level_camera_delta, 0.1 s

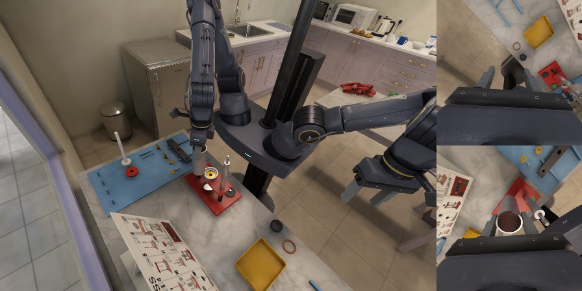R -19 510 490, 0 100 0, 12 0 99, 51. L 392 397 253, 0 100 0, -99 0 12, 63. Base. Camera 762, 7 70 72, 100 -9 0

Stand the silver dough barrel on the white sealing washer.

R502500500500500500496 L500500500 B500500500
